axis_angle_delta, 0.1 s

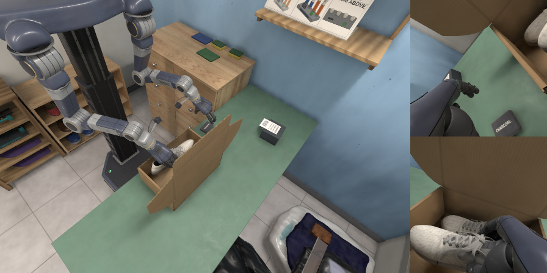R 474 2 897, 0 42 -91, 100 -1 -1, 33, tips 15 23 124, 21 74 125, 4 68 126, -12 70 121, -27 88 110. L 419 307 901, -4 27 -96, -99 -14 0, 96, tips 15 12 123, 23 -106 124, 6 -106 125, -10 -40 66, -21 -39 60. Base. Camera 893 -340 1769, -35 50 -79, 75 66 8

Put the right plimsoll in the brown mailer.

right position: 0.0 0.0 -4.1; rotation: 0.56 -0.49 -0.67 0.2; gripper: 1.8; thumb: 0.0 2.6 -0.8; index: 0.0 -1.0 -0.2; middle: 0.1 -1.3 -0.5; ring: 0.1 -0.3 -0.1; little: 0.0 0.1 0.0
left position: 0.0 0.0 0.0; rotation: 0.97 -0.23 0.02 0.1; thumb: 0.0 0.0 0.0; index: -0.1 0.0 0.0; middle: 0.0 0.0 0.0; ring: 0.0 0.0 0.0; little: 0.0 0.0 0.0
base: 0.0 0.0 0.0
